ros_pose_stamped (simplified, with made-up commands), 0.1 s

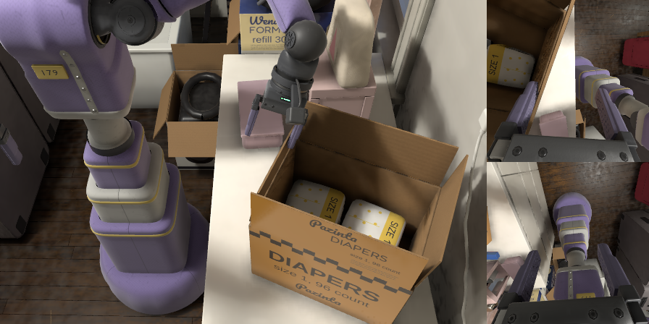R 378 2 435, 0 0 -100, 0 -100 0, 68. L 254 421 333, 32 -30 -90, -15 -95 27, 68. Camera 793 414 987, -59 -5 -81, -3 100 -4
right_pose: {position: {x: 0.3784, y: 0.0018, z: 0.4348}, orientation: {x: 1.000, y: -0.001, z: -0.001, w: 0.001}}
right_gripper: {position: 0.0680}
left_pose: {position: {x: 0.2542, y: 0.4209, z: 0.3328}, orientation: {x: 0.973, y: -0.053, z: 0.173, w: 0.146}}
left_gripper: {position: 0.0680}

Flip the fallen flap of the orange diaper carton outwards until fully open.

right_pose: {position: {x: 0.3785, y: 0.0018, z: 0.4347}, orientation: {x: 1.000, y: -0.001, z: 0.000, w: 0.000}}
left_pose: {position: {x: 0.2419, y: 0.3880, z: 0.3297}, orientation: {x: 0.972, y: -0.053, z: 0.175, w: 0.150}}
